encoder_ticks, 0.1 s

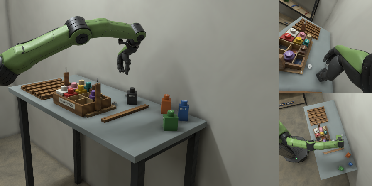R joints -40 132 49 77 94, 530 -493 191, -3 -4 -100, 65 76 -5, 40, tips 15 20 124, 24 74 125, 7 74 125, -10 40 66. Torso joints 571. Base. Camera -783 -1087 557, 88 34 -32, 37 -93 4
1589,3554,2603,2921,3120,40,15,20,124,24,74,125,7,74,125,-10,40,66,571,0,0,2048

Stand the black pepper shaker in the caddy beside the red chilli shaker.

1588,3555,2607,2893,3154,40,15,19,124,24,74,125,7,74,125,-10,40,66,571,0,0,2048
